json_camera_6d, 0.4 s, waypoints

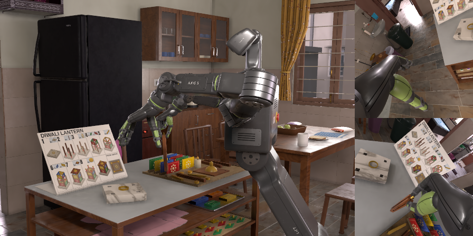R -65 83 1961, -1 99 11, -100 -2 9, 4, tips 16 33 125, 16 58 126, 6 45 63, -11 43 56, -22 42 51. L -117 82 1329, -1 99 13, 94 5 -33, 96, tips 15 12 123, 21 -106 124, 4 -106 125, -13 -107 122, -28 -104 102. Base. Camera 574, 1 -99 -12
{"right": {"position": [-0.065, 0.083, 1.961], "rotation": [-0.092, 0.106, -0.990, -0.996, -0.018, 0.090], "gripper": 0.004, "thumb": [0.016, 0.033, 0.125], "index": [0.016, 0.058, 0.126], "middle": [0.006, 0.045, 0.063], "ring": [-0.011, 0.043, 0.056], "little": [-0.022, 0.042, 0.051]}, "left": {"position": [-0.117, 0.082, 1.329], "rotation": [0.331, -0.117, 0.936, 0.943, 0.055, -0.327], "gripper": 0.096, "thumb": [0.015, 0.012, 0.123], "index": [0.021, -0.106, 0.124], "middle": [0.004, -0.106, 0.125], "ring": [-0.013, -0.107, 0.122], "little": [-0.028, -0.104, 0.102]}, "base": [0.000, 0.000, 0.000]}

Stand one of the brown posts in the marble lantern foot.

{"right": {"position": [-0.190, 0.093, 1.890], "rotation": [0.109, 0.070, -0.992, -0.993, -0.026, -0.111], "gripper": 0.000, "thumb": [0.017, 0.050, 0.119], "index": [0.019, 0.041, 0.120], "middle": [0.006, 0.045, 0.063], "ring": [-0.011, 0.043, 0.056], "little": [-0.022, 0.042, 0.050]}, "left": {"position": [-0.119, 0.083, 1.329], "rotation": [0.331, -0.118, 0.936, 0.943, 0.054, -0.327], "gripper": 0.096, "thumb": [0.015, 0.012, 0.123], "index": [0.021, -0.106, 0.124], "middle": [0.004, -0.106, 0.125], "ring": [-0.013, -0.107, 0.122], "little": [-0.028, -0.104, 0.102]}, "base": [0.000, 0.000, 0.000]}
